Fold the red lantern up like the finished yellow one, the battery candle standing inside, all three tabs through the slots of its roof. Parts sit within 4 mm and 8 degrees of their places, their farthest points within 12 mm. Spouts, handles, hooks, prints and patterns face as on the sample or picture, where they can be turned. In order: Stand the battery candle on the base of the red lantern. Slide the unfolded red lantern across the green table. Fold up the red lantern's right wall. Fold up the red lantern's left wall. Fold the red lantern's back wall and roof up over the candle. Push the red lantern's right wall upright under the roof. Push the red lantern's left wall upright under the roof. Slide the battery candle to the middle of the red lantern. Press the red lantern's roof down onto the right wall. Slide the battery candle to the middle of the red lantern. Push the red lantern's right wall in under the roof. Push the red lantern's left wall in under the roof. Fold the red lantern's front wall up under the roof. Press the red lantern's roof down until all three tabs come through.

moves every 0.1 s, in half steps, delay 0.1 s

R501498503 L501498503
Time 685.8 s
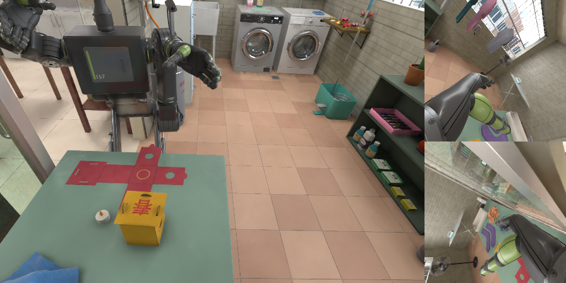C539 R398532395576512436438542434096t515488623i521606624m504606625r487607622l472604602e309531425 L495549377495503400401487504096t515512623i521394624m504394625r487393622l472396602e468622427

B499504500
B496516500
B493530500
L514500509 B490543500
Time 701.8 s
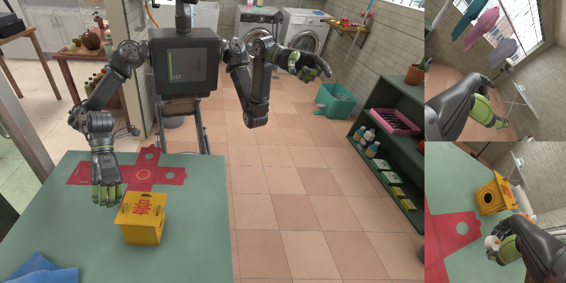C539 R437640354480595477559493420032t514521625i521568625m504568626r488562622l472564609e383628433 L572556395488507401401504512054t515501625i515407626m506457574r490460566l479461560e562631455

R536502583500486500500t500505499 L467536505506528475500t500496500i500504500m500499500r500499500l500499500
R536508583502486499500t500503500 L467534505506528475500t500501500i500497500m500500501r500500501
R536514583502486499500i499497499r500499500l500499500 L466532503506528475500m500500501l500500501
R533520577500488500500t500502500 L466532503506526475500
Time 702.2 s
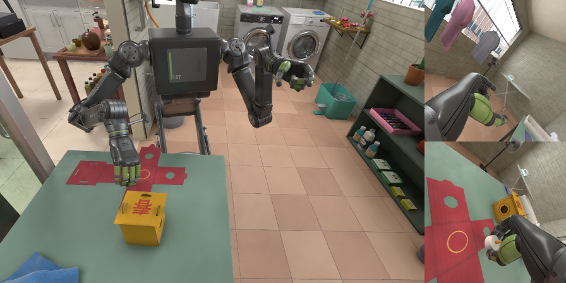C539 R445641372483595475567493427031t514521624i522568626m504567626r488561622l472563609e380631439 L563564395470516406408521533048t515496625i515411626m506456574r490460566l479460559e567638467

R526522563500490500500 L467532505504526476500
R518518547502492499500i500498500 L467534505504528476500
R511510526t501502500 L466534503506528475500
L465534502506526475500
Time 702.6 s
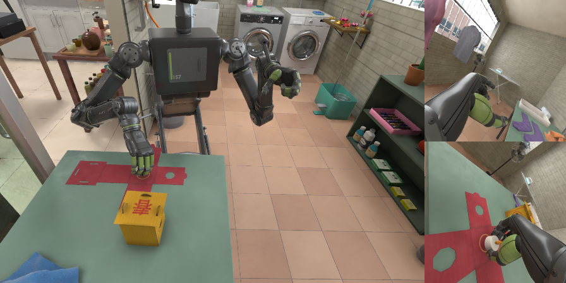C539 R450646384484595474572493431031t514521625i521568626m504566626r488561622l472563609e379634444 L555573396456527414422536552051t515498625i515408626m506456574r490460566l478461559e572641477

L465534502506526475500
L468530502504526476500
L481518503502516486500
L495504503
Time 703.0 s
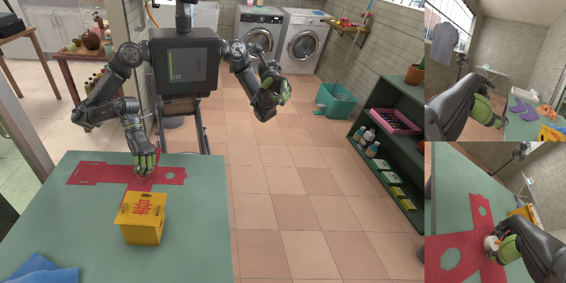C539 R450646384484595474572493431032t514520625i521567626m504566626r488561622l472563609e379634444 L548580396447539425441547566051t515498625i515408626m506456574r490460566l478461559e577640484

hold
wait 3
R500500500 L501496502
hold
hold
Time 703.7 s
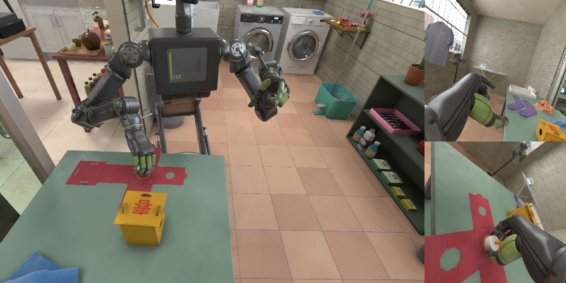C539 R450646384484595474572493431032t514520625i521567626m504566626r488561622l472563609e379634444 L547580396446539425441547566051t515498625i515408626m506456574r490460566l478461559e577640484

hold
R499502498
R498506496
R498508496
R499506498
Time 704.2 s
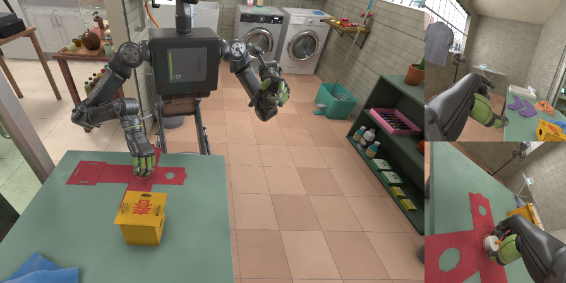C539 R450648383484595474572493431032t514520625i521567626m504566626r488561622l472563609e379634445 L547580396446539425441547566051t515498625i515408626m506456574r490460566l478461559e577640484

hold
R501500502t500502500i500499500
Rt500501500
Rt500499500i500501500m500501500r500501500l500501500
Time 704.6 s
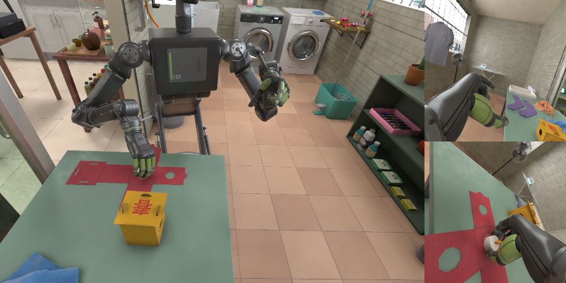C539 R450648383484595474572494431032t514520625i521568626m504566626r488561622l472563609e379634445 L548580396446539425441547566051t515498625i515408626m506456574r490460566l478461559e577640484

Rt501496500i500503500m500504500r500504500l500504500
Rt501494500i500506500m500506500r500506500l500506500
Rt501490500i500511500m500511500r500513500l499517500
Rt502490500i500509500l500513500
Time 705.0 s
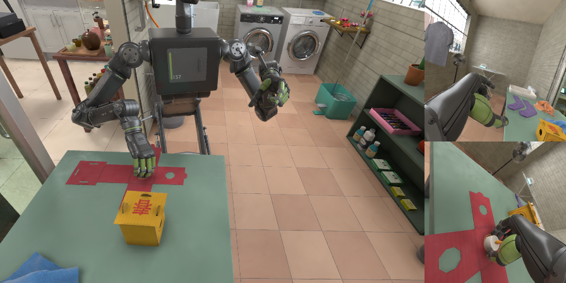C539 R450648383484595474572493431039t513518625i521572626m504571626r488565622l472567609e379634445 L548580396446539425441547566051t515498625i515408626m506456574r490460566l478461559e577640484

Rt502492499i500505499r500511500l501511500
hold
Rt502497500r500504500
R498498501t502492500i500506500m500506500r500508500l500506500
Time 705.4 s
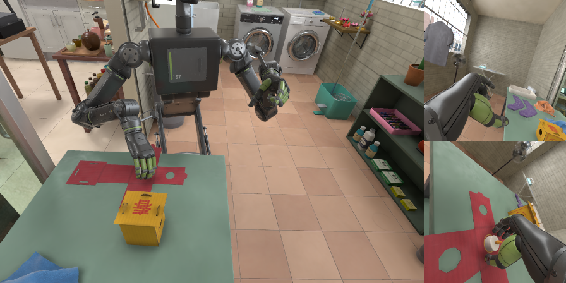C539 R450648383484595474572494431053t514510624i521578625m504578626r488578622l473581610e379634445 L548580396446539425441547566051t515498625i515408626m506456574r490460566l478461559e577640484

R498490501
R501476502t502492499
R501450502t500502500
R500434500t499505500
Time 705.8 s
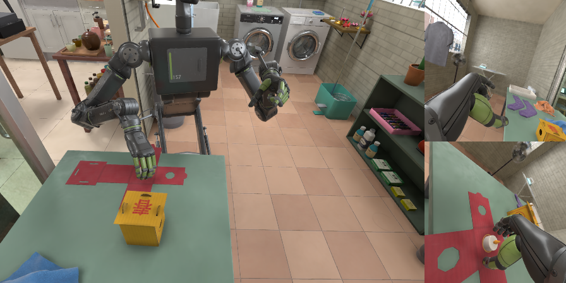C539 R450645383484595475572494431066t516503624i521584625m504584626r488585622l472587610e380633442 L547580396446539425441547566051t515498625i515408626m506456574r490460566l478461559e577640484

R500454500t499506501
hold
hold
hold
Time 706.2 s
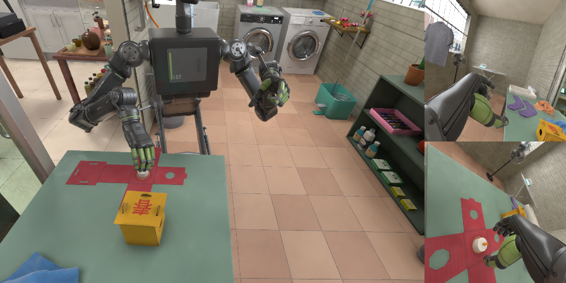C539 R450637383485595474572493431060t515509624i521584625m504584626r488585622l472587610e381631438 L547580396446539425441547566051t515498625i515408626m506456574r490460566l478461559e577640484

Ri499501500m500499499
Rt499495501i498506501m500489496r500493498l500499500
Rt499488500i496514500m501470480r501472488l502482499
Rt500482499i496516499m502464462r501460469l506458485
Rt500484498i496515498m502472459r502464455l506454462
Rr501482458l504473453
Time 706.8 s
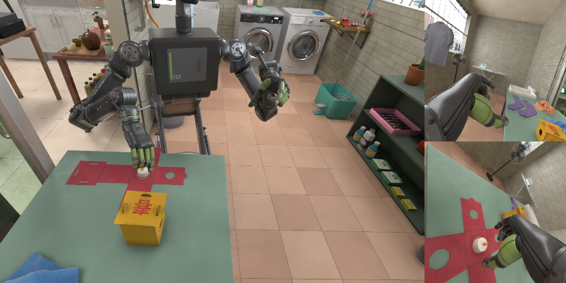C539 R450637383485595474572493431065t515494625i517600625m505550597r489550601l476555603e381631438 L547580396446539425441547566051t515498625i515408626m506456574r490460566l478461559e577640484

Rt500496499l501492468
Rm500499494r501499494
Rm500500495r501500498l501500498
Rr500500498l501500498
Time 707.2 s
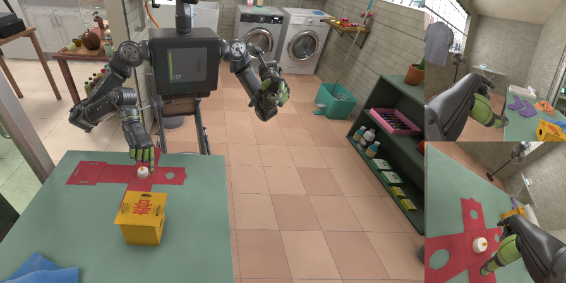C539 R450637383485595474572493431071t515488623i515606624m506543577r490539569l479538563e381631438 L547580396446539425441547566051t515498625i515408626m506456574r490460566l478461559e577640484

Rr500500498
Rr500500498l500500498
hold
Rr500501499
Rl500501499
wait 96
R492486502505498497500t500502500i499496501 L488508499502506495500
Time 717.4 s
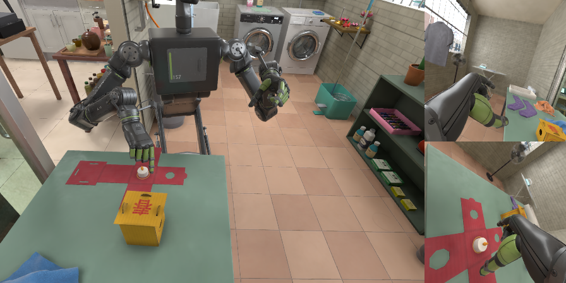C539 R450637383485595474572493431072t515488623i515606624m506543575r490540566l479539560e381631438 L547580396446539425441547566051t515498625i515408626m506456574r490460566l478461559e577640484

R483478502513496494500t500511501i499489502 L476518496503514487500
R474474502519492489500t500509501 L463528493504520480500
R468476502524490486500t500508501i500492501 L454536493505522478500
R465480502526490485500t500502500i500499500 L451536491505524478500
